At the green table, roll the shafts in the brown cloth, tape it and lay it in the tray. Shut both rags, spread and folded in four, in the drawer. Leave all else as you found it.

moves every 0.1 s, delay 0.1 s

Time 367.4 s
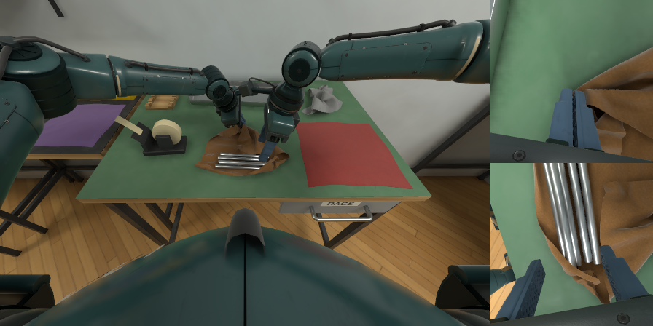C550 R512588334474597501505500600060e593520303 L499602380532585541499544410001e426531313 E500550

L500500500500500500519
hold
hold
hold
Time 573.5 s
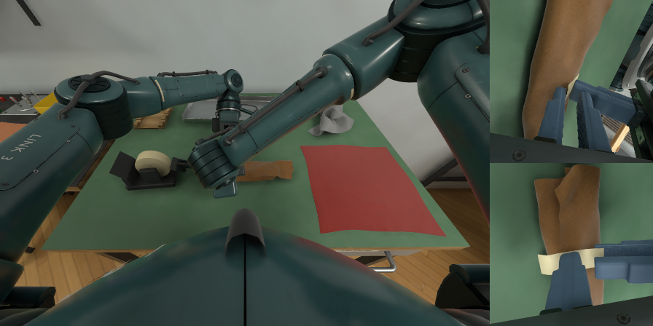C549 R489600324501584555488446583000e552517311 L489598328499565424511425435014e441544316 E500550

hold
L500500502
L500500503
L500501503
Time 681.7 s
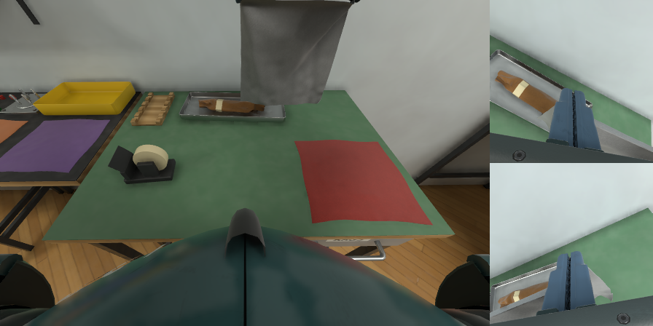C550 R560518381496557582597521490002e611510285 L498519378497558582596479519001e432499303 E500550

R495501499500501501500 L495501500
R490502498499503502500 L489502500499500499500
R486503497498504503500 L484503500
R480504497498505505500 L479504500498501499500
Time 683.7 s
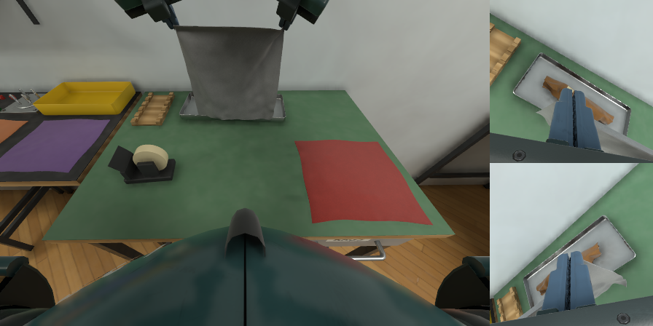C550 R524529378500564577587538468002e588506299 L460530377501564577595476519001e399510294 E500550

hold
hold
hold
hold
hold
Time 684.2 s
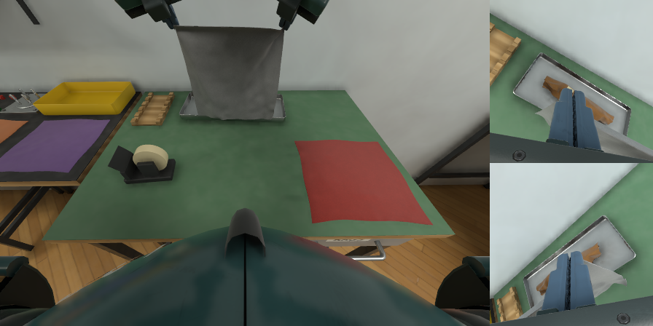C550 R524529378500564577587538468002e588506299 L460530377500564577595476519001e399510294 E500550

hold
hold
R500502499499501501500 L499502500
R500505498 L499505499499500500500
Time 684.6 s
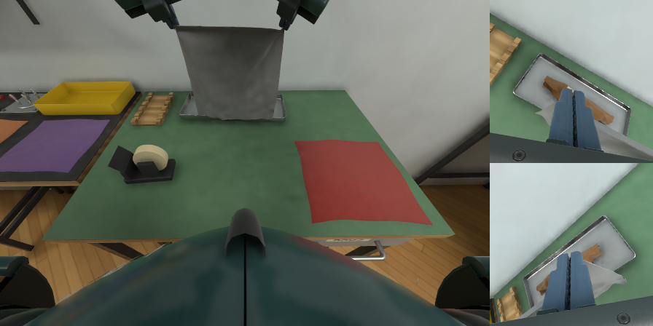C550 R524529378500564576586538467002e588506299 L460530377500564577595476519001e399510294 E500550

R500509497498501501500 L500510498498500500500
R500513496498501501500 L500513496498499500500
R501516492497501501500 L500516492497499500500e496502498
R501518487496501501500 L500519488496500500500e495502497
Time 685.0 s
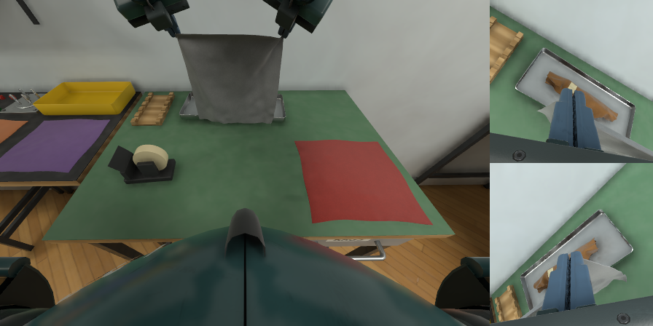C550 R524534375500567574585539465002e589508300 L460535375500567574595477521001e398511294 E500550

R501519484495501501500 L501518484496500500500e494503497
R501518482495502500500 L500518482495499500500e494504497
R501518481495502501500 L500518482495499500500e494504497
R501518481495501501500 L500518482495499500500e494504497
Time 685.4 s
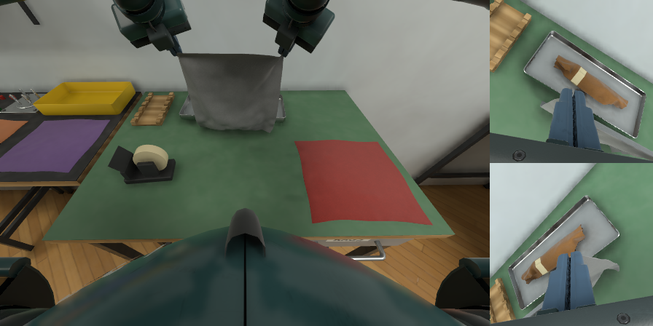C550 R524542368501572570584537461002e592509299 L460543367500572570595478523001e395513293 E500550

R502517482495501501500 L501518482495500499500e495503497
R501517482495501500500 L501518481495500499500
R501517481495501500500e504501498 L501517481495499500500
R501518481495501501500e506501497 L501517482495499500500
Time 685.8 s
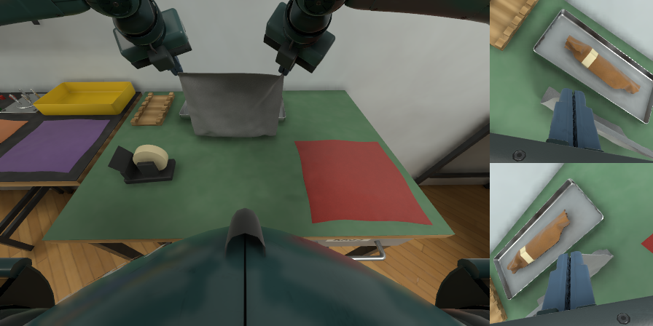C550 R525550360501577564583535457002e594511298 L461551359500576565595479525001e393514292 E500550

R501517481495501501500 L501518482495500500500
R501517481495501501500 L500518482495500500500
R501517482495502501500 L500518481495499500500
R501517482495502501500 L501517481495499500500
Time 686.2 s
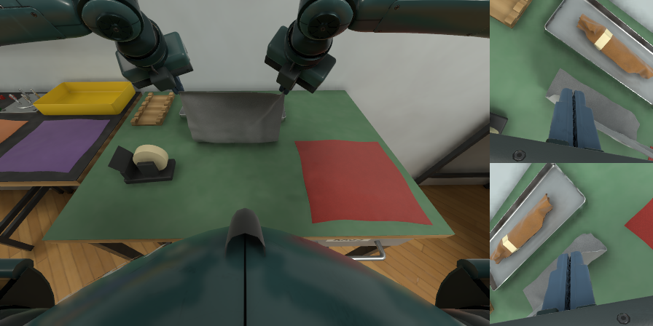C550 R525557352500581559582534453002e596512298 L461558351500581559594481527001e391516291 E500550

R501518481495501500500 L501517482495500500500
R501517481495501500500 L501518482495500500500
R501517481495501501500 L501518481495499499500
R501517481495501501500 L500517481495499499500
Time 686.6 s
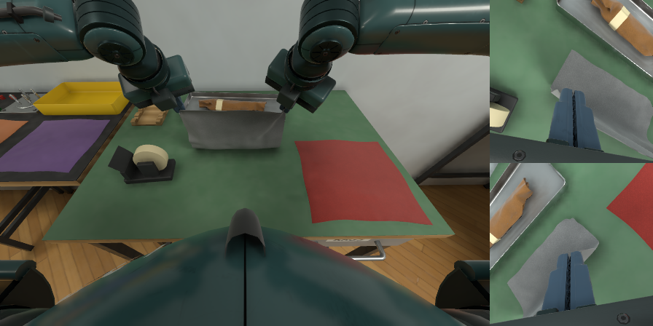C550 R525565343500585553581531450002e598515298 L461566343500585553594482529001e390519291 E500550

R501517481495501501500 L500517482495500500500
R501517482495501500500e502503500 L501518482495500500500e499502499
R501518482495501500500e501502500 L501518481495499500500
R500517481495501501500 L500517481495499500500
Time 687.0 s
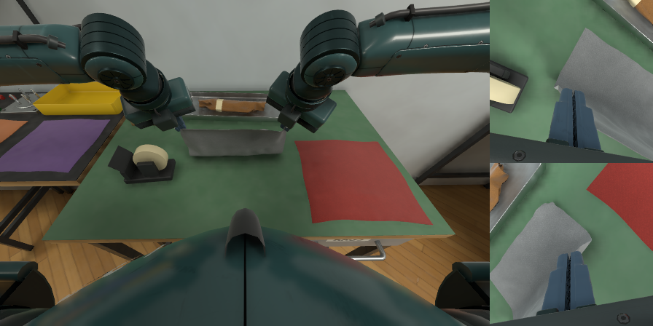C550 R525572335500588547580528447002e599517298 L462573335500588547594484530001e389520291 E500550

R501517481495502501500 L500517482495499500500
R501518481495502500500 L500518482495499500500
R501518482495501500500 L501518481495500500500
R501517482494501500500 L500518482495500500500
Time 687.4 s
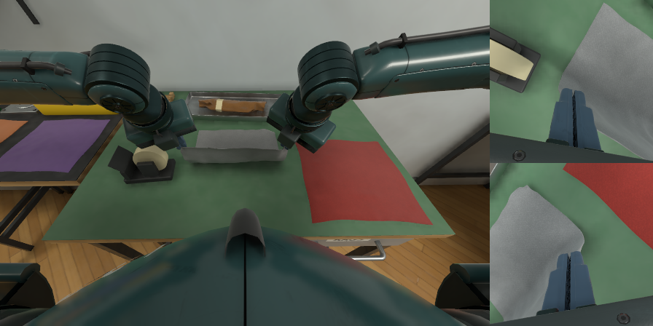C550 R526580327500592540578525443002e599520299 L462581327500592540594486532001e389523291 E500550

R501517481494501500500 L500517482495499500500
R501517481495501500500 L501517481495499499500
R500517481495501501500 L501517482495499500500
R501517481495502501500 L500518482495499500500
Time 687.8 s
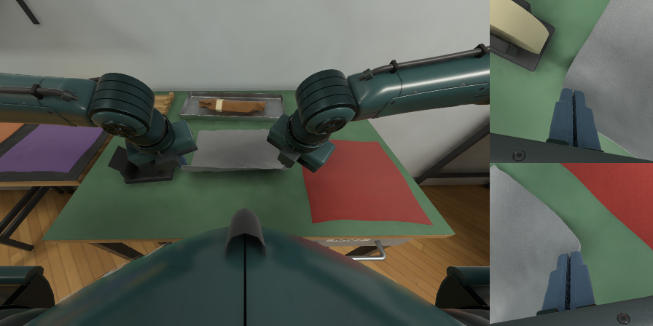C550 R526587319500595533577521440001e600523300 L462588319500594533593488534001e388526292 E500550

R501517482495502500500 L500517482495500500500
R501517481495501500500e498505502 L500517481495500500500e500504502
R500517481495501500500 L501517481495499500500
R501516481495502501500 L501517480495500500500
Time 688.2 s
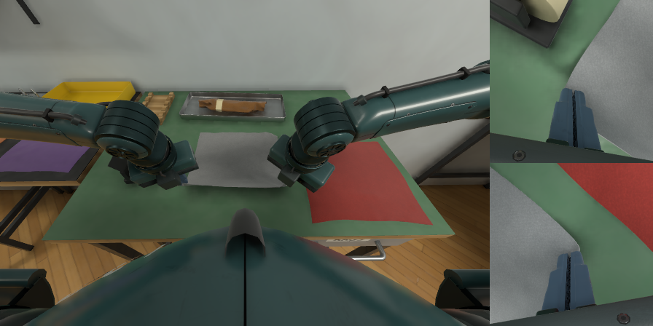C550 R526595311500597526576517437001e599527301 L462596311500596526593490536001e389529293 E500550

R501515480495502501500 L501516481495500500500
R501514481495502500500 L500514481495500500500
R500513484496501500500 L500512484496500500500
R500510487497501500500 L500510487497500500500
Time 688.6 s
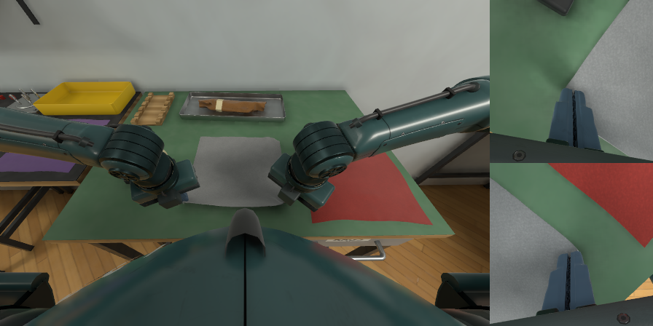C550 R526601303500598519574513434001e599531302 L462602303500598520593493536001e389533294 E500550

R500506491498501500500 L501507491497500500500
R500504495 L500504495
R500502498499500500500 L500502498
hold
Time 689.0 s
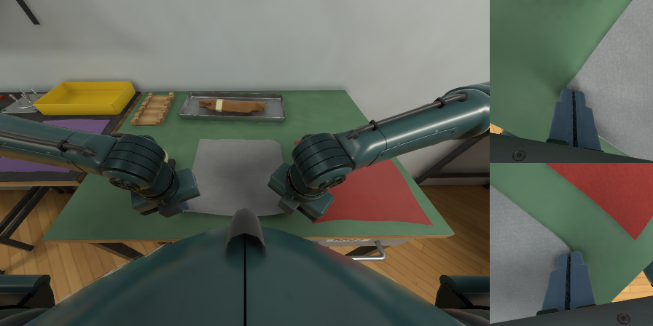C550 R526603300500599517574512434001e598532302 L463604300500598518593494536001e389534294 E500550

hold
R500500500
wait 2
R500500500500500500510 L500501500500500500510
R500500500500500500505 L500501500500500500505
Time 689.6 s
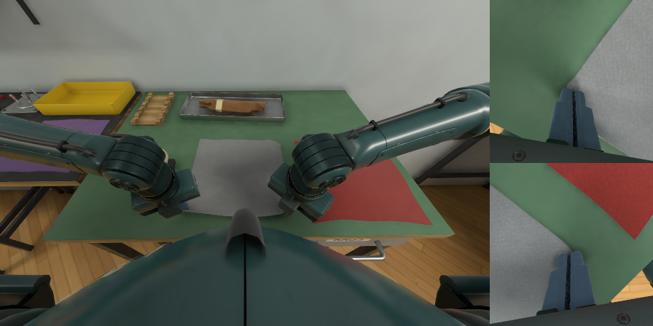C550 R526603300500599517574511434003e598532302 L463604300500598518593494536007e389534294 E500550

R500499500500500500506 L500500500
L500499500
R500499500500500500513 L500498501500500500514
hold
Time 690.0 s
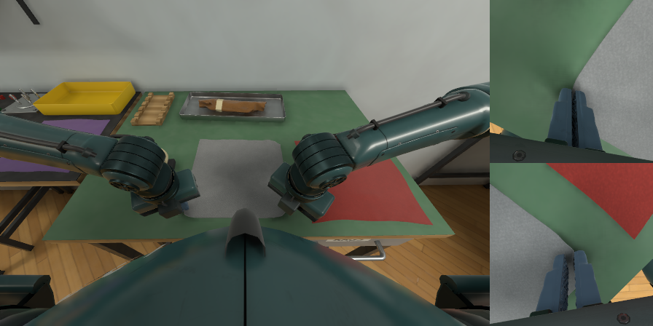C550 R526603300500599517574511434016e598532302 L463604300500598517593494536005e389534294 E500550

R501497500500500500503 L500496501500500500515
R501492500 L500492501
R501488500 L500492500
R500487500 L500496500
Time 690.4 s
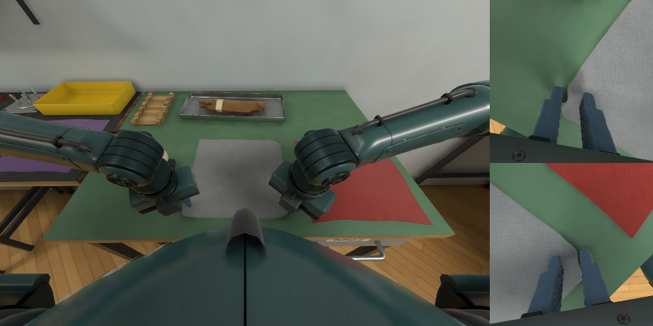C550 R527600300500599517574512433019e599530302 L463601300500598518593494536020e389532294 E500550

R500490500
R500495500
R500499500500500500503 L500500500
R500500500
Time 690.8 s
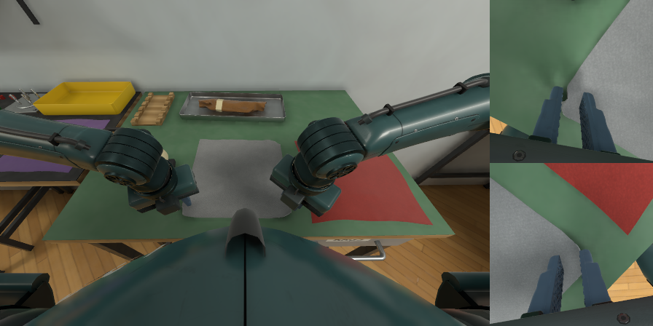C550 R527597300500599517574512434022e599529301 L463601300500598518593494536020e389532294 E500550

hold
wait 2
R500499502500498500500 L500499502499502500504
R500497505500495499503 L500497504499505500506
R499495509499490499500e500494498 L501493508499508501500
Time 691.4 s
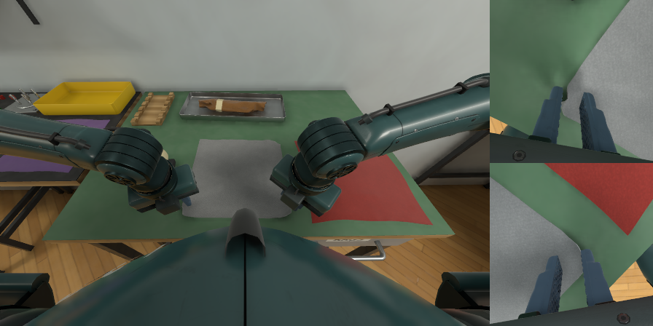C550 R527597301500599517575511435022e600529301 L463601301500599517594494534026e389532293 E500550

R498493513499486498500 L501491511499511502500
R499492515499484498500 L501490513499514502500
R499492515499483498503 L501490514499514502500e501491499
R499492515499483498500 L501490514499514502500
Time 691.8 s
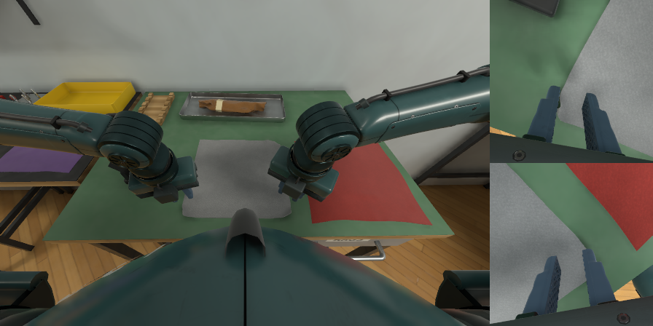C550 R526594306499599515587508452028e600527300 L463597306501599515598496517026e389529293 E500550

R499492516499483498500 L501490514499514502504
R499491516499482497500 L501490514498515502500
R498491515498482497503 L501490514498515502505
R498492515499483498500 L502490514499514502500
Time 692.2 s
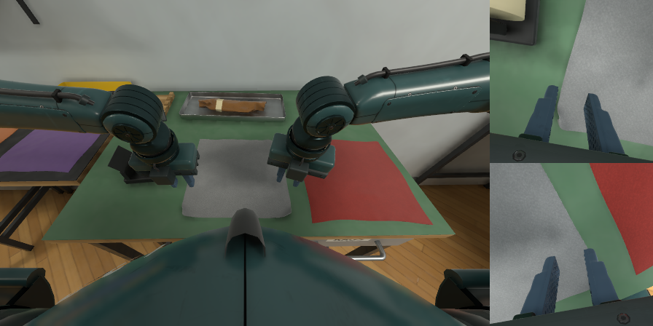C550 R526590313499599513597504477031e600525300 L463593312501599513600500496031e390527293 E500550

R499492515499483498500e499494500 L502490513499514502500
R499492515499483498500 L501490513499514502500
R499492516499483498503 L500490514499514502503
R499493516499482498500 L501491514499514502500
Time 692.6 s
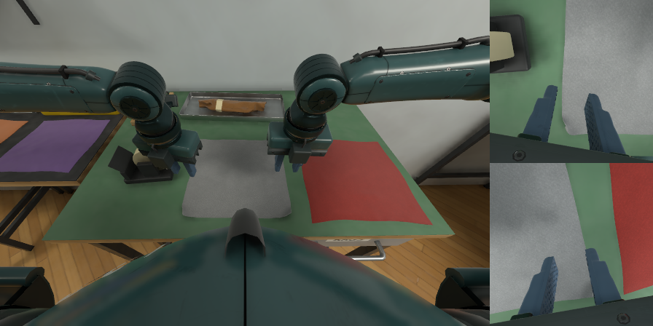C550 R525586320498599511600501502034e599524300 L464589318501599511597502475034e391525294 E500550

R499493516499482498500 L501491514499515502500
R498495515499483498500 L501493514499515502500
R499496515499483497500 L500495515499514502500
R499498516499482498500 L501497516498514501500e506497504
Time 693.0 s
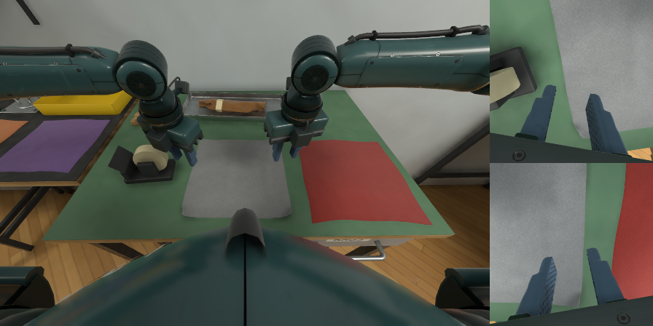C550 R525584326499600509596498528034e597524302 L464585324500600509589504454034e393525296 E500550

R499499517498482499500 L501498516498515501500
R499501517498483499500 L500500518499515501500
R499503517499483500500 L500502518498515500500
R499505517499483500500 L500504519498515500500
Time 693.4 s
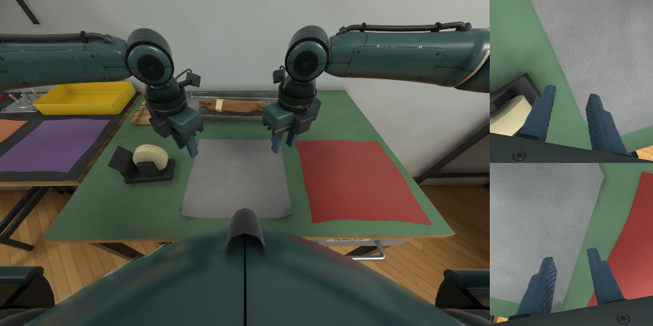C550 R524584334499600506585498552034e595526304 L464585331500600507576504435034e396525298 E500550

R499506517498483500500e492503505 L501506519498515500500
R499507518498482500500 L500507519499515500500
R499507518499482500500 L500507519499515500500
R499507517499483500500 L500507519498515500500
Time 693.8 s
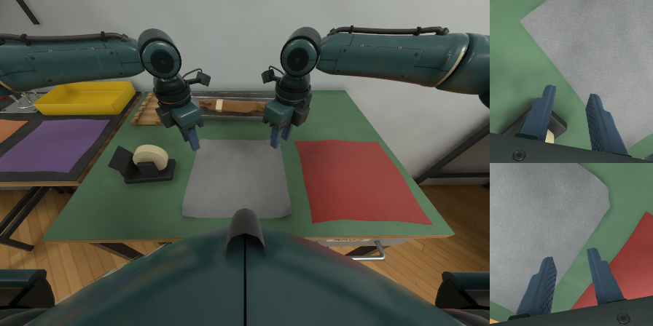C550 R524587341497600503569499573034e592528306 L465587340502600503560502420034e399527301 E500550

R499507517498483499500 L500507519498515500500
R499507517498482499500 L500507519499515500500
R500507517499482500500 L500507519499515500500
R500507517499483500500 L500507519498515500500
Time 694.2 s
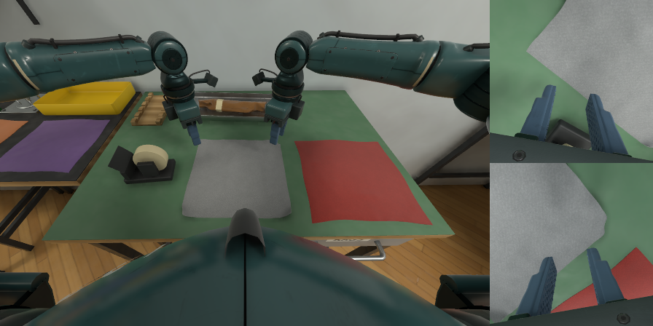C550 R524590349498600500547501588034e587532308 L465590348502600500540499408034e404530304 E500550

R499507518498483500500 L500507519498515501500
R499507518498483500500 L499507519499515501500e513502507
R500507517499483500500 L500507519499515500500e514501507
R500507516499483500500 L500507519499514500500
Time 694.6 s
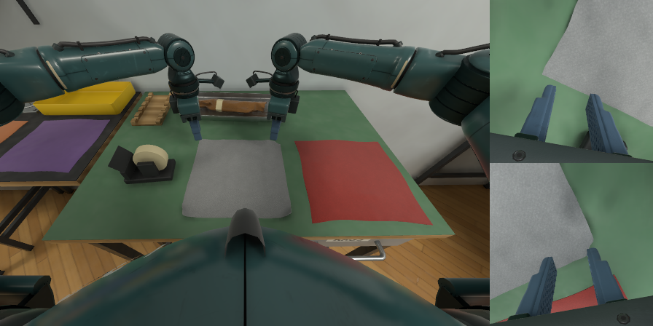C550 R524593356498600497523504597034e581534311 L464594356501600497518497402034e410532308 E500550

R499507516499484500500 L500506517498513500500
R499505512499488500500 L499504513499510500500
R500503507499493500500 L500503508500506500500
R500501503500497500500 L500502504500503500500
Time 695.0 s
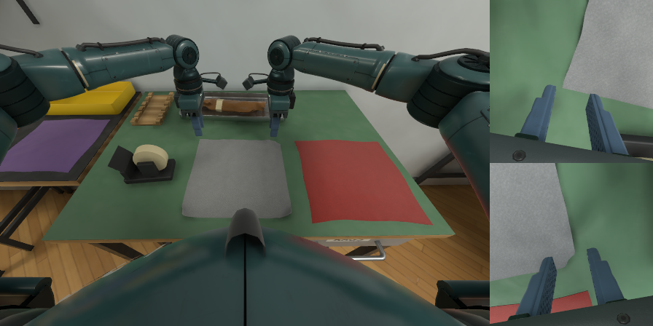C550 R524595362499600494503506600034e576536312 L464596363500600494501494400034e415534310 E500550

hold
hold
hold
R501502500e500496500 L500502500
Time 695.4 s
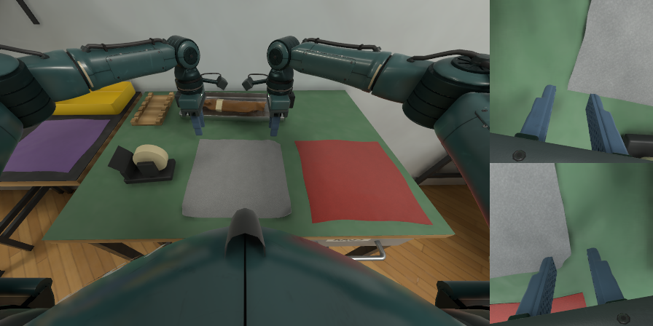C550 R524595363500600495501505600034e576537312 L464596363500600494499494400034e415534310 E500550

R501505500e500497500 L500505500
R502509499e502504500 L501509500
R503513498499499499496e501508500 L502512500500500500497
R504514498e501506500 L502514500
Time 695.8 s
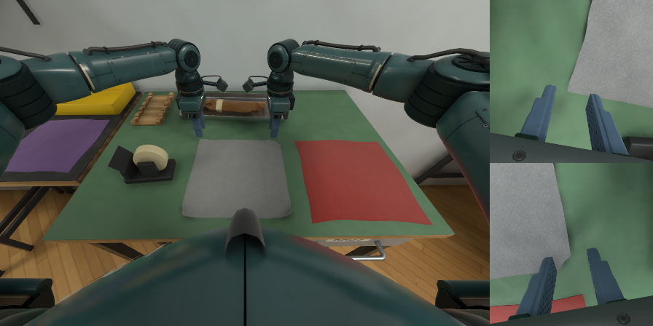C550 R525598362500600494501506600033e577537312 L465599363500600494499494400034e416536311 E500550

R503513498 L502514500
R503510498 L502510500499500500500
R502507499499500500500 L501506500
hold
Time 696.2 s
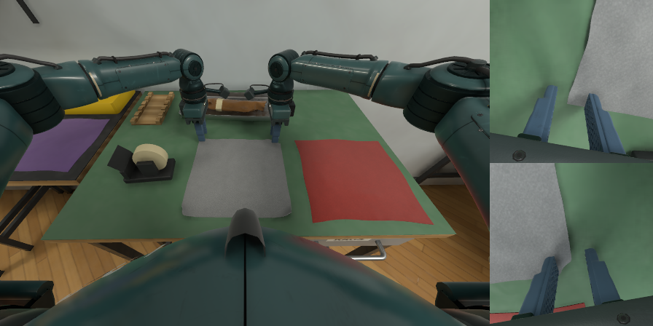C550 R526602362500600494500506600030e577539312 L465603363500600493500493400031e416538311 E500550

L500501500
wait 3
R500500500
R500501500 L500501500
R500503500 L500503500
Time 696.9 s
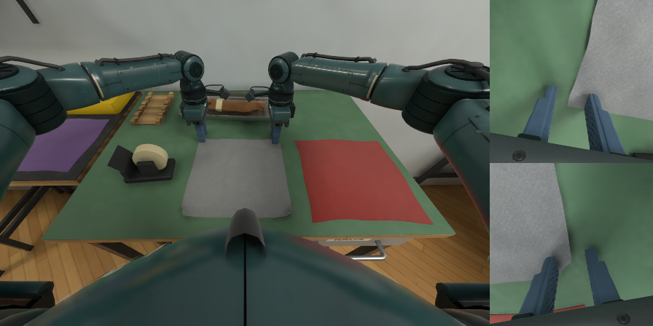C550 R526603362501600493500507600030e577539312 L465604363500600493499493400031e416538311 E500550

R500504500 L500503500
R500503500 L500503500
R500503500 L500503500
R500503499 L500503500
